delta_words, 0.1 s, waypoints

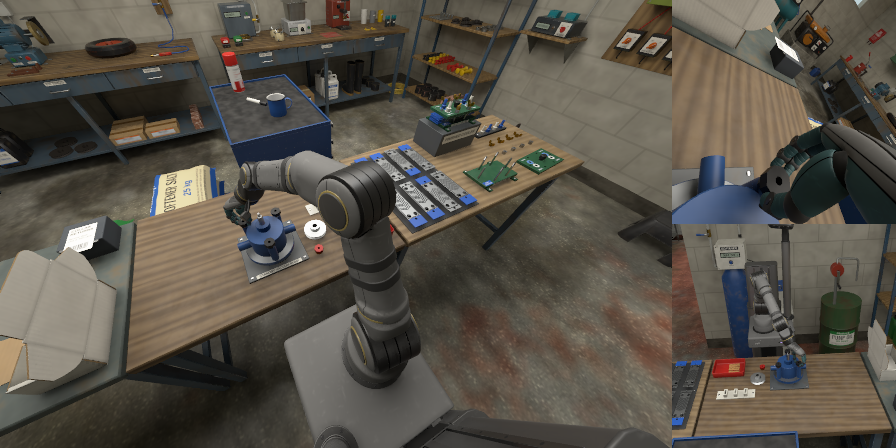R -285 528 437, 2 100 -1, -95 2 30, 23, tips 12 20 104, 20 54 105, 5 56 105. Base. Camera 660, 0 78 63, 100 0 0

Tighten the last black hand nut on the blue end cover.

R right 1 tipaway 1 cw 29 tipleft 1 close 14t503514497i499493498m500491497 B500499500
